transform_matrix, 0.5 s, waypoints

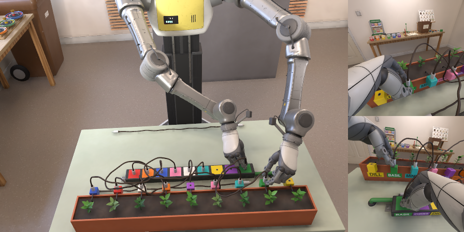R 702 221 54, 20 43 -88, 94 -34 5, 0, tips 17 39 136, 17 61 137, 7 48 68, -12 47 60. L 821 271 119, 4 -51 -86, -100 0 -4, 10, tips 16 -32 134, 16 -70 135, 7 -47 76, -11 -43 71. Base. Camera 1483 -14 995, -76 -3 -65, 1 100 -6
right matrix: 0.282 0.938 0.201 0.702 0.834 -0.343 0.431 0.221 0.474 0.046 -0.879 0.054; gripper: 0.000; thumb: 0.017 0.039 0.136; index: 0.017 0.061 0.137; middle: 0.007 0.048 0.068; ring: -0.012 0.047 0.060
left matrix: -0.021 -0.999 0.038 0.821 -0.858 -0.001 -0.514 0.271 0.513 -0.043 -0.857 0.119; gripper: 0.010; thumb: 0.016 -0.032 0.134; index: 0.016 -0.070 0.135; middle: 0.007 -0.047 0.076; ring: -0.011 -0.043 0.071
base: 0.000 0.000 0.000

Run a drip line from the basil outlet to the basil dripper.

right matrix: 0.285 0.938 0.196 0.702 0.836 -0.343 0.427 0.221 0.468 0.042 -0.883 0.044; thumb: 0.021 0.079 0.117; index: 0.025 0.021 0.117; middle: 0.007 0.049 0.067
left matrix: -0.020 -0.999 0.034 0.822 -0.858 -0.001 -0.514 0.271 0.514 -0.040 -0.857 0.136; gripper: 0.000; thumb: 0.016 -0.038 0.132; index: 0.017 -0.064 0.134; middle: 0.007 -0.047 0.080; ring: -0.011 -0.043 0.070
